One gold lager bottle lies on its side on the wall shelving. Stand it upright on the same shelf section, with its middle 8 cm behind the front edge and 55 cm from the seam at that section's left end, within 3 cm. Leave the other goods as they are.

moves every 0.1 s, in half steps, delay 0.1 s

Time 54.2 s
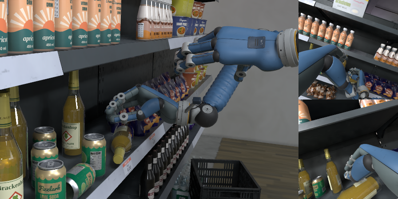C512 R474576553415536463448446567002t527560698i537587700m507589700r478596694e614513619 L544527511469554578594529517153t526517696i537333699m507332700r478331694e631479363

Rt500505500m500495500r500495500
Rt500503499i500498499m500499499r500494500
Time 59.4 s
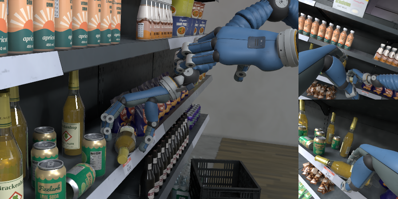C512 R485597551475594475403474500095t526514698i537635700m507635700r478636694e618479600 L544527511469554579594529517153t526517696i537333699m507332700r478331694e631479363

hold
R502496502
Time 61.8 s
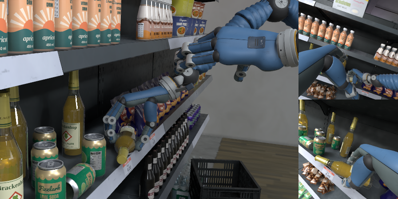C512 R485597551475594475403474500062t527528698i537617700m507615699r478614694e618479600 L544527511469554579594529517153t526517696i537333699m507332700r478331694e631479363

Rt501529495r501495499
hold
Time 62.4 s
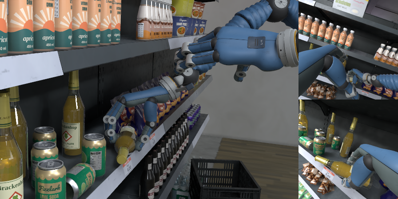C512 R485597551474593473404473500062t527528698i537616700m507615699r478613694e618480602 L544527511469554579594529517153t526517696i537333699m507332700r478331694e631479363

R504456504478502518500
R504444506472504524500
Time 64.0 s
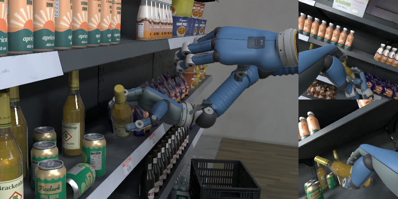C512 R481575549423524441439444556062t526527698i536615700m507614699r478613694e624541641 L544527511469554578594529517153t526517696i537333699m507332700r478331694e631480362

R500492504464522519500
R500494506464524519500
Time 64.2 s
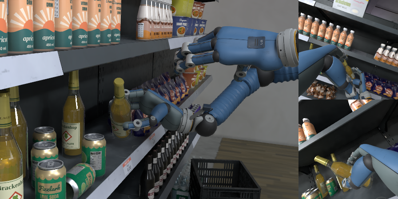C512 R480574550418513444446447566062t526527698i536615700m507614699r478613694e624549637 L544527511469554578594529517153t526517696i537333699m507332700r478331694e631479362

R501496510465526517500
R501498512465526517500
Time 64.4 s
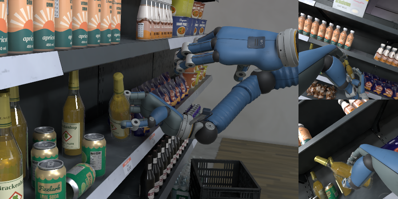C512 R480574551414503449454452575062t526527698i536615700m507614699r478613694e624555631 L544527511469554578594529517153t526517696i537333699m507332700r478331694e631479363

R501500516465526515500
R499500518465526513500
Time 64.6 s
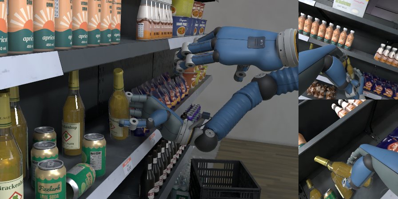C512 R479574552410494456462458583062t525527698i536615700m507614699r478613694e624560624 L544527511469554578594529517153t526517696i537333699m507332700r478331694e631479363

R498498522465528511500
R500500526465528509500
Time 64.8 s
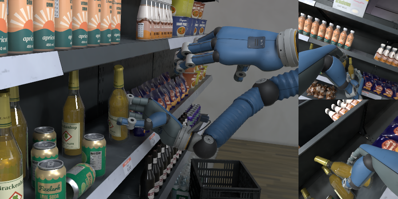C512 R479574554408488462468464588062t525527698i536615700m507614699r478613694e623562621 L544527511469554578594529517153t526517696i537333699m507332700r478331694e631479363

R500500528465528507500
R499500532465530505500
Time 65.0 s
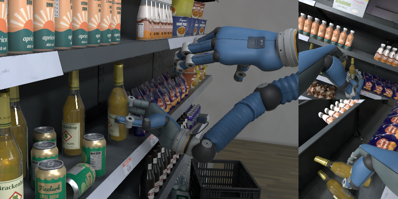C512 R478574557406481471477473593062t525527698i536615700m507615699r478613694e623565613 L544527511469554578594529517153t526517696i537333699m507332700r478331694e631479363

R499500534466530503500
R499500532468528503500
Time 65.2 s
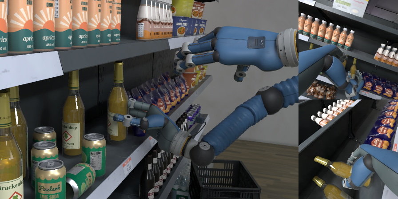C512 R478575561404477482486483597062t525527698i536615700m507615699r478613694e623567606 L544527511469554578594529517153t526517696i537333699m507332700r478331694e631479363

R502500528472524502500
R502500522480518500500
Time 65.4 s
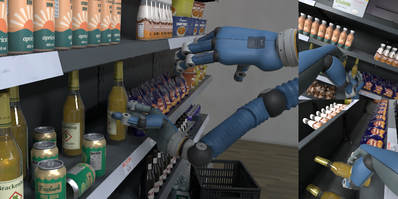C512 R477576565404474494495494600062t525527698i536615700m507615699r478613694e623569596 L544527511469554578594529517153t526517696i537333699m507332700r478331694e631479363

R503496516486512499500
hold
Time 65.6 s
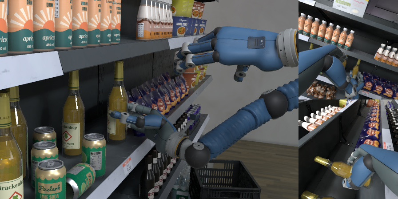C512 R477576566403474499499498600062t525527698i536615700m507615699r478613694e623568594 L544527511469554578594529517153t526517696i537333699m507332700r478331694e631479363

hold
hold
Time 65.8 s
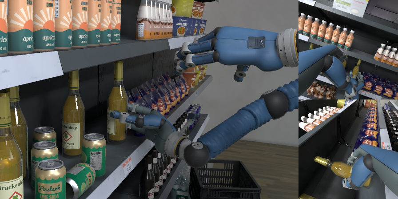C512 R477576567403475501501500600062t525527698i536615700m507615699r478613694e623568592 L544527511469554578594529517153t526517696i537333699m507332700r478331694e631479363

Rt505531494i501485497m501493499r500496499
hold
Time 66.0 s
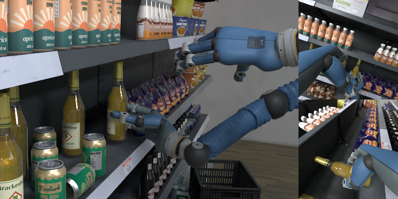C512 R477576567403475501501500600062t525527698i537615700m507615699r478613694e623568592 L544527511469554578594529517153t526517696i537333699m507332700r478331694e631479363

hold
hold
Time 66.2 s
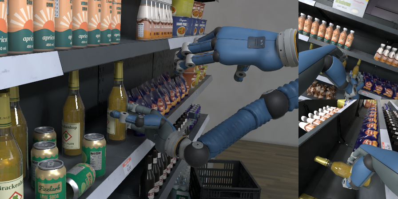C512 R477576567403475501501500600062t525527698i537616700m507615699r478613694e623568592 L544527511469554578594529517153t526517696i537333699m507332700r478331694e631479363

R504490502
R506488502
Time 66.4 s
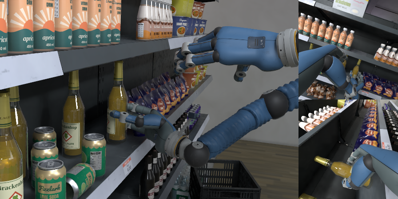C512 R477576567403475501501500600062t526528698i537616700m507615699r478613694e623568592 L544527511469554579594529517153t526517696i537333699m507332700r478331694e631479363

hold
hold
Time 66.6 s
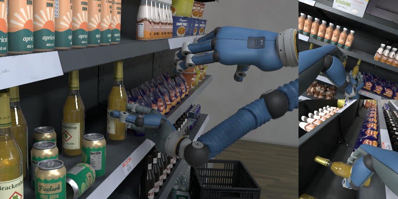C512 R477576567403475501501500600062t526528698i537616700m507615699r478613694e623568592 L544527511469554579594529517153t526517696i537333699m507332700r478331694e631479363

hold
hold
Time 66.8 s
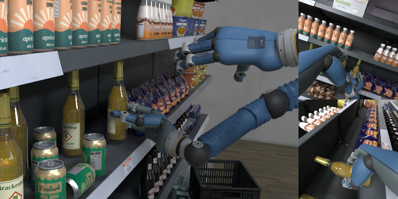C512 R477576567403475501501500600062t526528698i537616700m507615699r478613694e623568592 L544527511469554579594529517153t526517696i537333699m507332700r478331694e631479363

R504494500
R504498502
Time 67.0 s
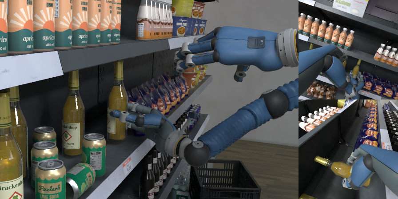C512 R477576567403475501501500600062t526528698i537616700m507615699r478613694e623568592 L544527511469554579594529517153t526517696i537333699m507332700r478331694e631479363

R504502502
R504504502
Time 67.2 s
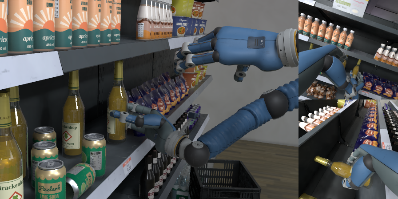C512 R477576567403475500500500600062t526528698i537616700m507615699r478613694e623568592 L544527511469554578594529517153t526517696i537333699m507332700r478331694e631479363

R504504502
R506506502
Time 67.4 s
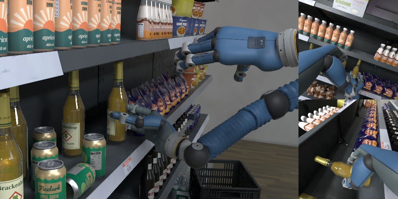C512 R477578567403475500500500600062t526528698i537616700m507615699r478613694e623568591 L544527511469554578594529517153t526517696i537333699m507332700r478331694e631479363

R506506502
R506508502
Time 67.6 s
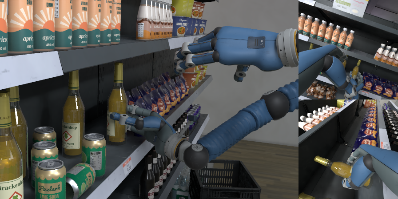C512 R477578567403475500500500600062t526528698i537616700m507615699r478613694e623569591 L544527511469554578594529517153t526517696i537333699m507332700r478331694e631479363

R504506502
R504506502
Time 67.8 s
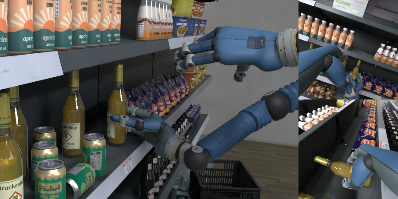C512 R477580567403474500501500600062t526528698i537616700m507615699r478613694e623569590 L544527511469554578594529517153t526517696i537333699m507332700r478331694e631479363

R506510500
R504492502
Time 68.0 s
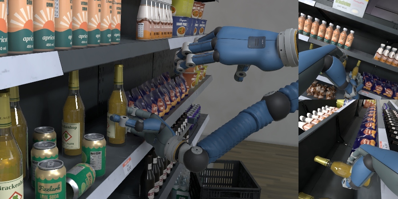C512 R477580567403474500500499600062t527528698i538616700m507615700r478613694e624569589 L545527511469554579594529517153t526517696i537333699m507332700r478331694e631479363

hold
hold
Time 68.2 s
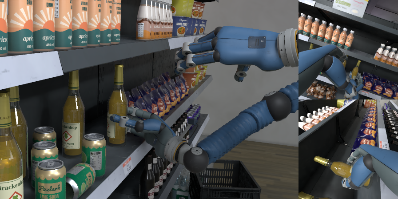C512 R477580567403474500501499600062t527528698i538616700m507615700r478613694e623569588 L545527511469554579594529517153t526517696i537333699m507332700r478331694e631479363

hold
hold
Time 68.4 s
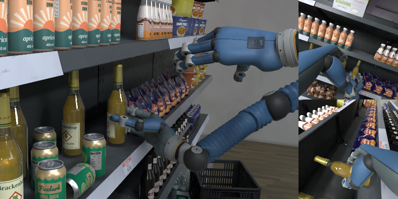C512 R477580567403475500501500600062t527528698i538616700m507615700r478613694e623569590 L544527511469554579594529517153t526517696i537333699m507332700r478331694e631479363

hold
R506496500t503526495i499487497m500494498r500497500
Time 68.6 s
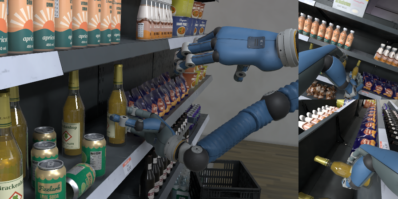C512 R477580567403475500501500600062t526528698i538616700m507615700r478613694e623569590 L544527511469554579594529517153t526517696i537333699m507332700r478331694e631479363

Rt501511498i500495499m500498499r500499500
Rt500499500i500501500m500501500r500501500
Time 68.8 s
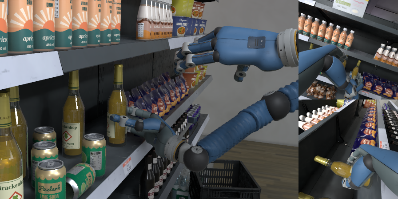C512 R477580567403475500501500600062t526528698i537616700m507615699r477614694e623569589 L544527511469554579594529517153t526517696i537333699m507332700r478331694e631479363

Rt500498500i500502500m500502500r500502500
Rt501497500i500503500m500503500r500503500
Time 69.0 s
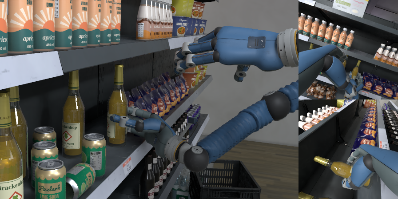C512 R477580567403475500501500600066t526525698i538617700m507616700r477615694e623569589 L545527511469554579594529517153t526517696i537333699m507332700r478331694e631479363

Rt501497500i500504500m500504500r500504500
Rt500492500i500510500m500511500r500514500
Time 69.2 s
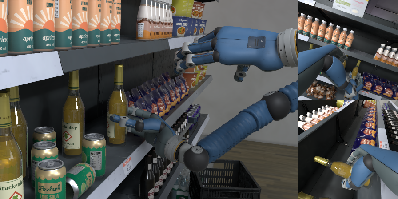C512 R477580567403475500501500600069t527524698i538620700m507619700r477617694e623569589 L544527511469554579594529517153t526517696i537333699m507332700r478331694e631479363

Rt500486500i500517500m500518500r501517500
Ri500517500m500518500r501518500
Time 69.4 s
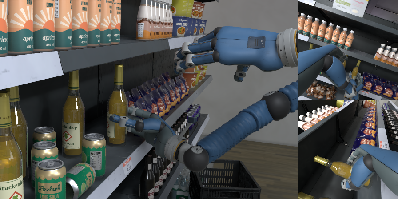C512 R477580567403475501501500600085t526517698i538628700m507628700r478628694e623569589 L544527511469554579594529517153t526517696i537333699m507332700r478331694e631479363

Rt500493500m500511500r500512499
Ri499504500
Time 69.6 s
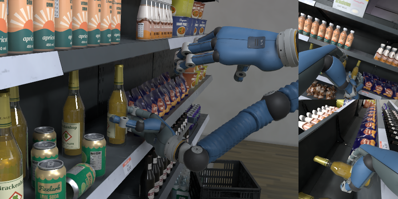C512 R477580567403475501501500600101t526511698i538638700m507638700r478637694e623569589 L544527511469554579594529517153t526517696i537333699m507332700r478331694e631479363

hold
hold
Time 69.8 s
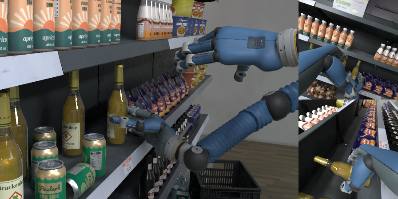C512 R477580567403475501501500600103t526510698i537639700m507639700r478640693e623569589 L544527511469554579594529517153t526517696i537333699m507332700r478331694e631479363

R512494503
R518494503
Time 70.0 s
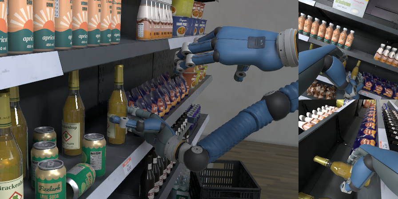C512 R477580567403475501501500600103t526510698i537639700m507639700r478640693e623569590 L544527511469554579594529517153t526517696i537333699m507332700r478331694e631479363

R532492503
R544492502500500498500
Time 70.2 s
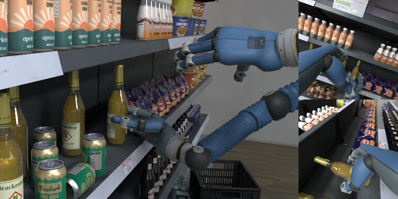C512 R479580567403475501501500600103t526510698i537639700m507639700r478640693e624570592 L544527511469554579594529517153t526517696i537333699m507332700r478331694e631479363

R560488501500498494500
R570486500501496490500
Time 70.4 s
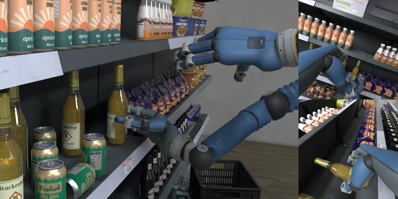C512 R482580567403477501501500600103t526510698i537639700m507639700r478640693e624570595 L544527511469554579594529517153t526517696i537333699m507332700r478331694e631479363

R578480500501492486500e519512594
R582478499504488480500
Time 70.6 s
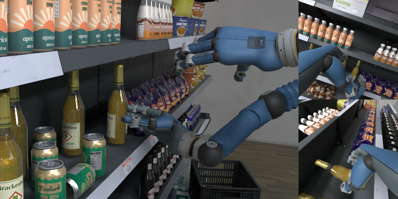C512 R490579566402483499499501600103t526510698i537639700m507639700r478640693e626571608 L545527511469554579594529517153t526517696i537333699m507332700r478331694e631479363

R588476499504486474500
R594474498504486470500
